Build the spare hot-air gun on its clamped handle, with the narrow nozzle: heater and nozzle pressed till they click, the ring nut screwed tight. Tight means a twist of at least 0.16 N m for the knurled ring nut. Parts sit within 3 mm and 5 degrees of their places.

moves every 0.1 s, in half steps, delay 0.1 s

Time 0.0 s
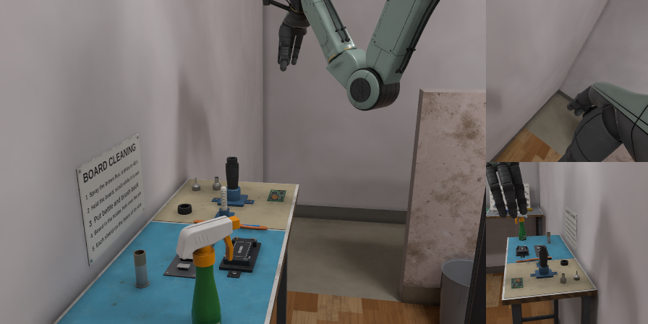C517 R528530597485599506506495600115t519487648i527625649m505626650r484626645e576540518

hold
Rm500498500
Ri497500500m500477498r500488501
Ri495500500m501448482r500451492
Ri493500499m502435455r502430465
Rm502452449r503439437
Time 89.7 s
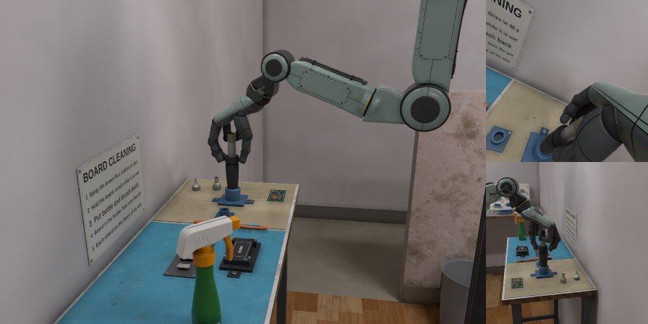C517 R490583527501600498403502526041t519526649i531585649m508586649r487548580e596546492

R500500500500440500500
R502500502500438500500
R500500502498440500500
R500500500498448500500
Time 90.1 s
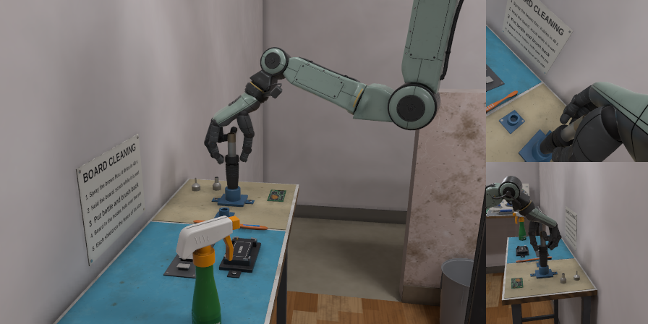C517 R490583527502600499402501480041t519526649i531585649m508586649r487548580e590545496

R500500500498462500500
R500500500498482500500
hold
hold
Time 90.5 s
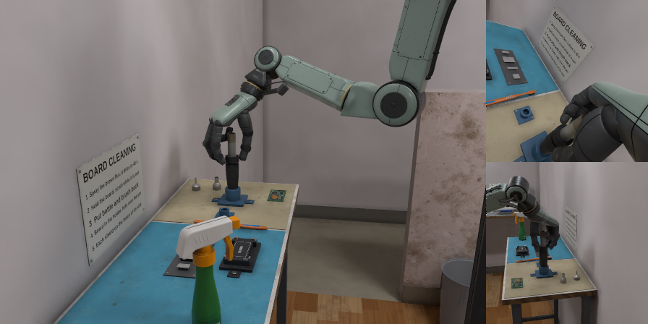C517 R490583527501600499407501463041t519526649i531585649m508586649r487548580e586545499

Rt500502500
Rt500506500i500497501m500496501
hold
Rt500505500i500496500m500495500
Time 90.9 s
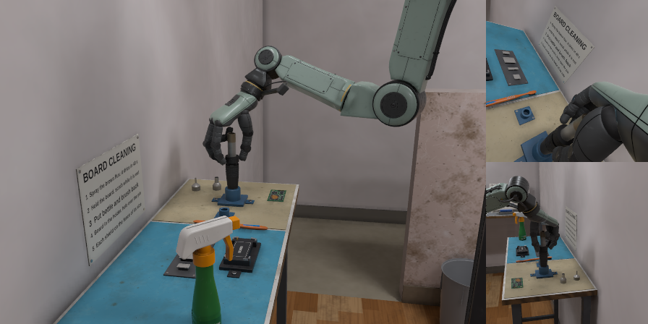C517 R490583527502600498407501463037t519529649i531584650m508585650r487548580e586545499

Rt501500500i499494500m500494500
Ri500494500m500494500
Ri500495500m500495500
Rt500505499i500498499m500499499
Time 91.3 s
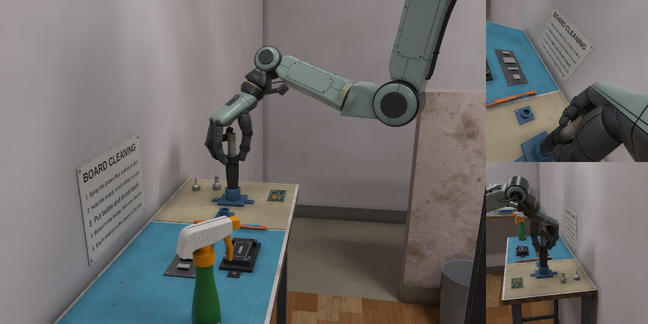C517 R489583527501600498407501463031t520529649i531579651m508578651r487548580e586545499

Rt501513497i499496498m500497498r500500498
Rt501519495i499493498m500494497r500500496
R500500500500502500500t502520495i499492498m500492497
R500500500500518500500i499491498r500500496
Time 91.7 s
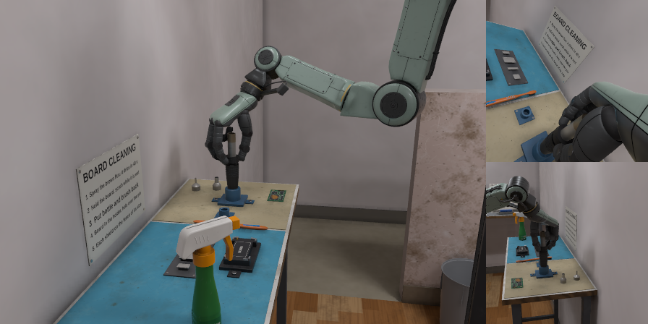C517 R490583527502600498407501464028t519532648i531579650m508578650r487549576e586545499

R500498500502536498500r500500497
R500500500502552498500r500500497
R498500500500562500500r500501497
R500498500502562502500
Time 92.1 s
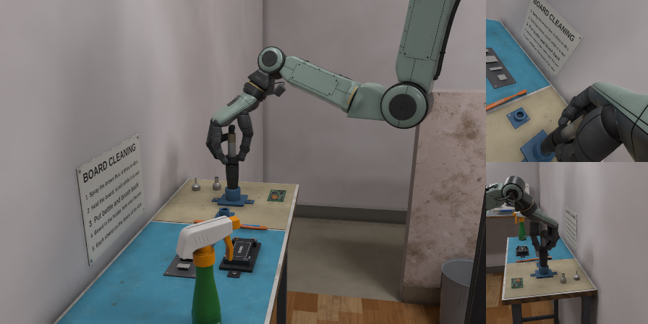C517 R490583527502600498400502493026t515532648i532577650m508578650r487549573e593546494

R500498502502562502500t510518496r500501497
R498500502500560500500
R498500498500560500500t513517496i497492497r500501497
R498500496502560500500
